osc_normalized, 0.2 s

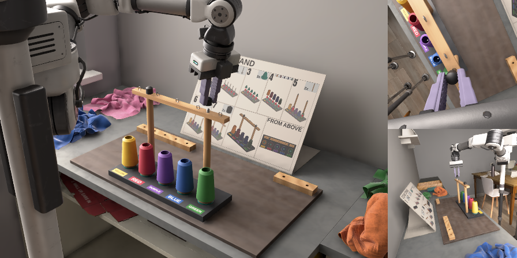R 651 -53 290, 5 20 -98, 96 -28 -1, 18. Base. Camera -161 -653 687, 71 56 -43, 63 -78 1

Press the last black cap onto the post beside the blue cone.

[0.002, 0.007, -0.007, 0.000, 0.000, 0.000, 1.00, 0.000, 0.000, 0.000]
